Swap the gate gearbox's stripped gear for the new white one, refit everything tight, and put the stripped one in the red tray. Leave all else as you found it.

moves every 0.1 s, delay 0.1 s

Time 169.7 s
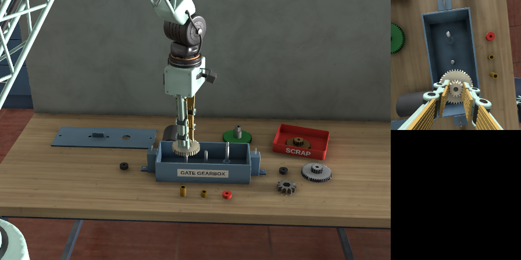C530 R495694569500600500469500405030e446516517

hold
R500503501500499500500
R500507501
R500511501500499500500
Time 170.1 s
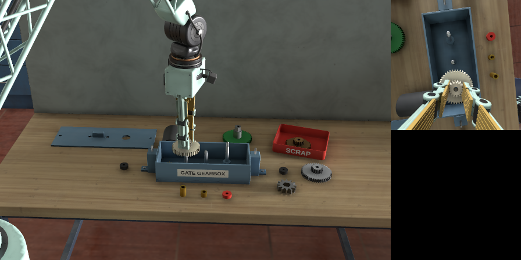C530 R495696570500600500470500405030e446516518

R500513500
R500519500
R500525500
R500527500
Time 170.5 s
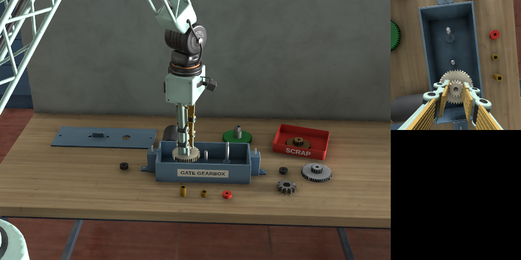C530 R495703570500600499470499405030e450521522

R500523500
R500517500
R500511500
R500506500
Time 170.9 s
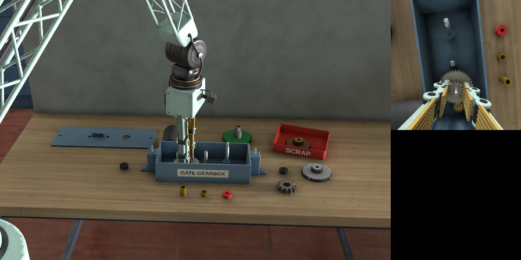C530 R495711570500600500470500405030e454525526

R500502500
hold
hold
R500501500500500500516
hold
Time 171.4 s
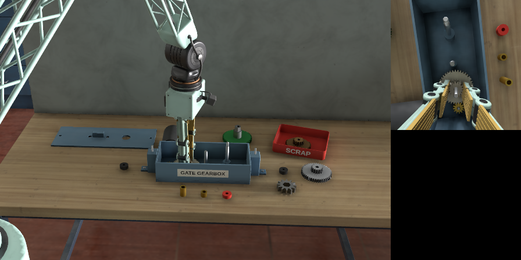C530 R495711570500600500470500405030e454525526

hold
hold
hold
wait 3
R500494500
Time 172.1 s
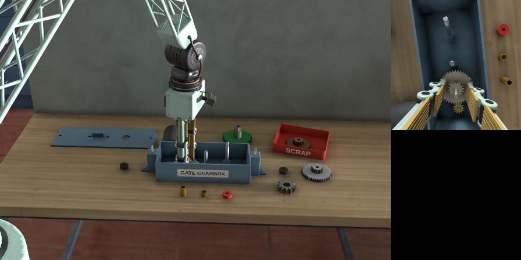C530 R495712570500600500470500405046e454525526

R500487500
R500474500
R500465500
R500459499
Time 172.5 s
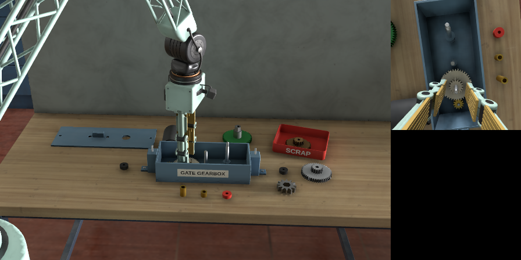C530 R495702570500600500470500405046e449520521

R500460497500500500485
R500469488500501501500
R499479475500503501500
R498495461499505501500
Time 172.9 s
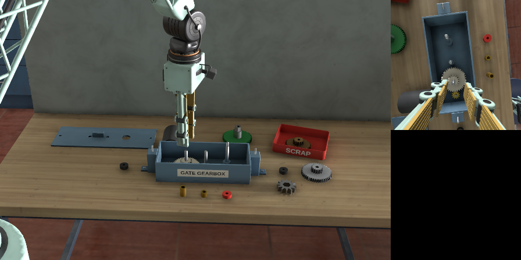C530 R494688562500600501467501405031e443511511

R496508452499505500500
R497520451499506500500
R497527455499506500500
R498534466499505500500
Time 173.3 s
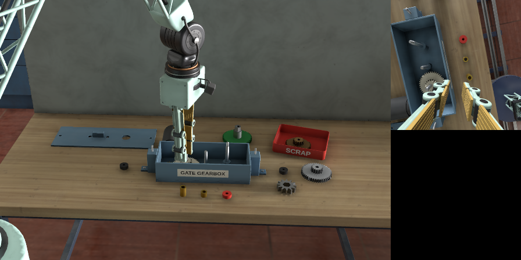C530 R493695545500600501460501408031e447509504

R499536476498504500500
R500529488
R500519495
R499507499
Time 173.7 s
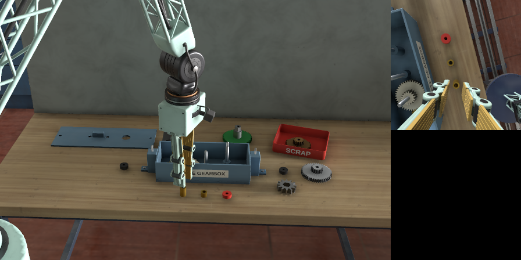C530 R493707538500600500457500410031e455515507

hold
R500500500500500500500
hold
hold
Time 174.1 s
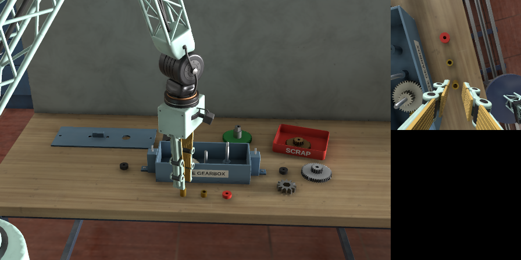C530 R493708538500600500457500410031e455516508

R500504501
R500509501
R501515501
R500517500
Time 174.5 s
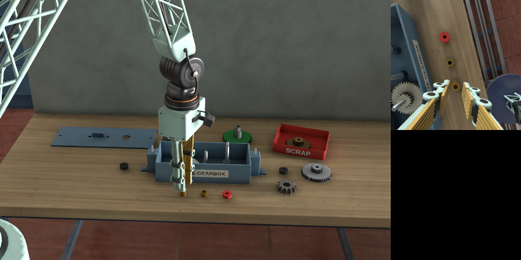C530 R493712538500600500457500410031e457518509

R500516500
R500511500
hold
hold
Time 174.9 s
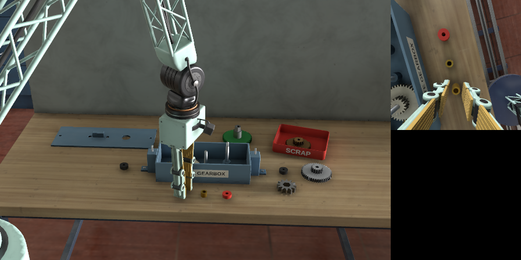C530 R493716538500600500457500410031e460521512

R500500500
R500501500500500500482
hold
hold
hold
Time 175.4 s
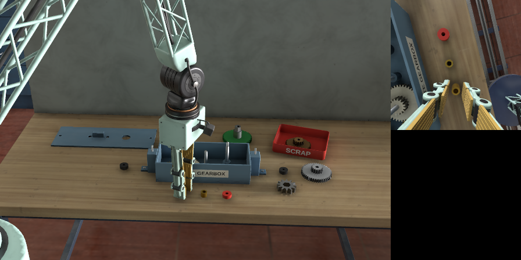C530 R493716538500600500457500410025e460521512

hold
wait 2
R500499500500500500496
hold
R500500500
